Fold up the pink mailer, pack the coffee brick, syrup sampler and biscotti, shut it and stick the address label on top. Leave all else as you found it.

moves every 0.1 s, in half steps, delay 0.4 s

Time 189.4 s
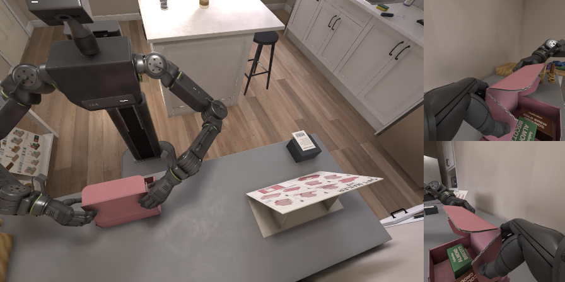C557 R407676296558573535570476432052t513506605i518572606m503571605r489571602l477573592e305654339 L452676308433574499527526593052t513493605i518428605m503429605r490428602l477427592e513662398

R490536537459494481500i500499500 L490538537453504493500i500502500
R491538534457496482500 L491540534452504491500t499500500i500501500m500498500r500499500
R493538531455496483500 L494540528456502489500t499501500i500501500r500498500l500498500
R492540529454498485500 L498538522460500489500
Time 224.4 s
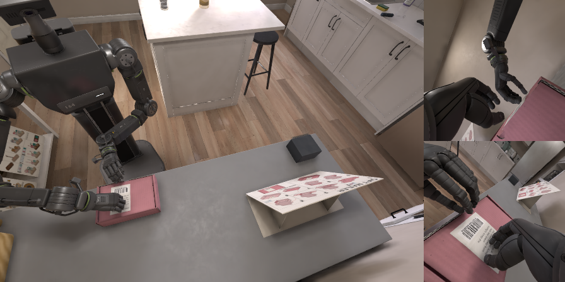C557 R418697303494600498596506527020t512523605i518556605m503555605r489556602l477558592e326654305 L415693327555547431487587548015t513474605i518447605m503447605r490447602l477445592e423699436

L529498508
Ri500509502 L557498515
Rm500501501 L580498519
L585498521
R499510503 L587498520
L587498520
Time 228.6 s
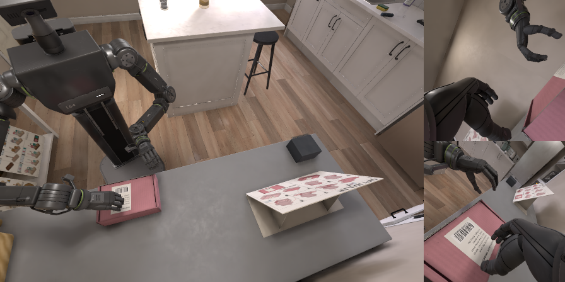C557 R416686301494600498596507527049t512509605i518570606m503571606r490568603l477573592e326650303 L451686340555547431486586549057t511502603i518432606m503434605r490433602l476430592e447691453

R374470478i500502500l500502499 Ll500497498
R379472479r500503500 Lr500499500l500499500
R414480486i500501500 Ll500501501
Ll500501501
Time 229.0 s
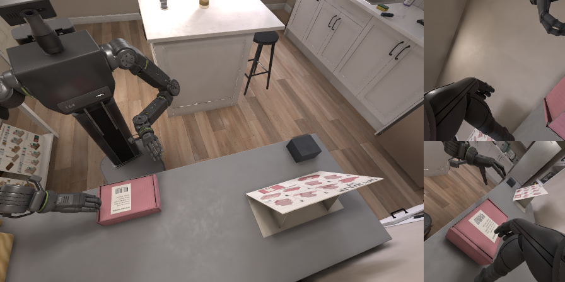C557 R395680298494600497596506527080t512491603i518587604m503589605r489586602l477586586e307645305 L454680348555547431486586549081t513509603i518412605m503412606r490412602l477415587e452686461

R486496498l500501500 Ll500499500
hold
hold
hold
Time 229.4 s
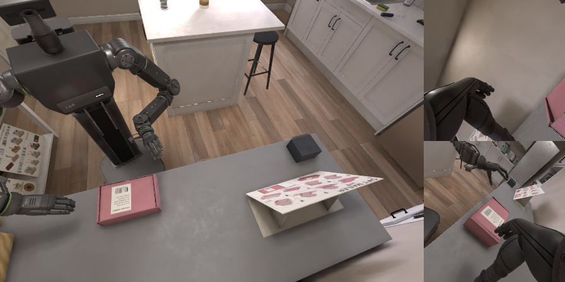C557 R377676294494600497596506527080t512489603i518589604m503590605r489590602l477587586e290637311 L454680348555547431487586548081t513510603i518411604m504411605r490410602l476413586e452685461

hold
hold
R500500504 L497498504
hold
hold
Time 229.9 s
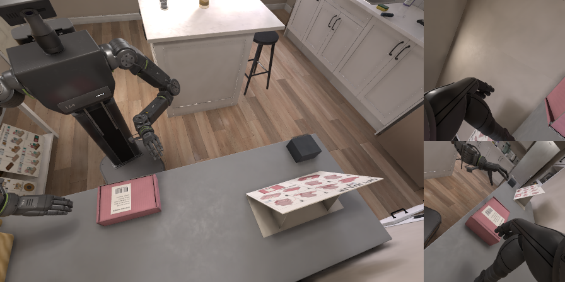C557 R376676294494600498596507527080t512489603i518589604m503590605r489590602l477587586e288636312 L455680348555547431487586548081t513510603i518411604m504411605r490410602l477413586e452685461

hold
hold
hold
R501498502
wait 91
R530506505t500510502i500491502m500495500r500494500l500496502
R559516510501500497500t500516502i500486502m500489500r500489500l500491504e549524477
R582522511t500516501i500485501m500489500r500488500l500490505
R591522511500500496500t500512500i500490500m500489500r500488500l499489503
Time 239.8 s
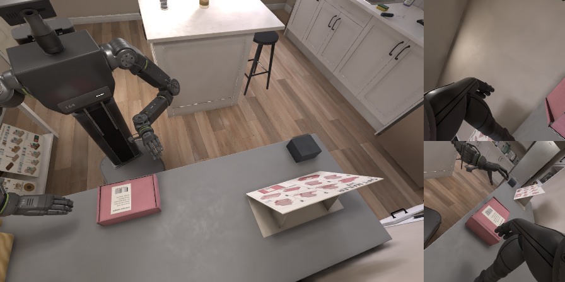C557 R377676294493600498596507527080t512489603i518589604m503590605r489590602l477587586e288636312 L454680348555547431487586548081t513510603i518411604m504411605r490410602l477413586e452685461

R592522513500500496500t500508500i500491500m500488500r500488500l499495501
R591522514500500496500i500497500m500490500r500495500l500495500
R591524514500500496500i500497500m500495500r500495500
R591524514500500496500t500504500i500501500m500500499
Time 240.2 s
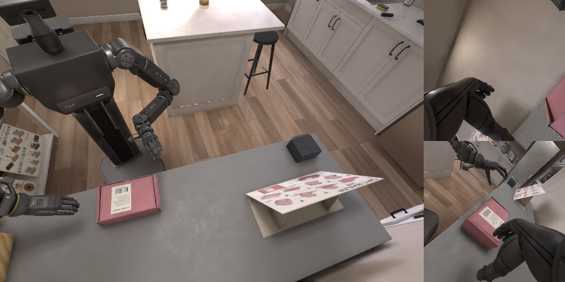C557 R384678295494600499596506527063t512503605i518577606m504581605r489581602l478578591e295639309 L454680348555547431487586548081t513510603i518411604m504411605r490410602l477413586e452685461

R591524511500500496500t501513498i500495499m500499499
R590522512500500496500t500501500i500499500m500499500
R587524511500500496500t501508499i500494499m500495500
R578528511500500496500t500493501i500501500m500499501
